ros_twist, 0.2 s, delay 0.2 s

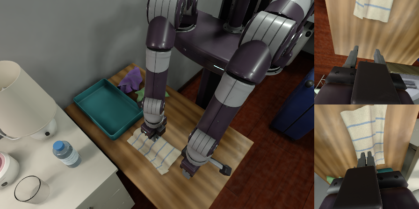R 457 10 81, 2 -1 -100, 100 0 2, 8. L 472 207 120, 0 -1 -100, -100 0 0, 49. Base. Camera 706 275 790, -43 -42 -80, -68 73 -2

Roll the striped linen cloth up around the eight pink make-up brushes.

right_twist: {linear: {x: 0.006, y: -0.054, z: -0.009}, angular: {x: 0.01, y: 0.04, z: 0.00}}
right_gripper: {position: 0.015}
left_twist: {linear: {x: -0.008, y: -0.123, z: -0.040}, angular: {x: 0.00, y: 0.01, z: 0.00}}
left_gripper: {position: 0.037}
cmd_vel: {linear: {x: 0.000, y: 0.000}, angular: {z: 0.00}}
